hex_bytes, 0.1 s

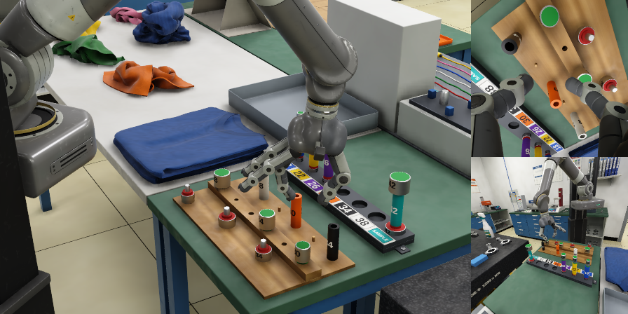R 127 746 1268, -12 99 2, -99 -12 11, 43, tips 0 -34 176, 30 124 157, 0 32 178, -30 125 157. Base. Camera 879, -1 46 89, 100 2 0

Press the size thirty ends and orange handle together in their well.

9017F787A800800800B80800800800800800800800800800800800800800800800
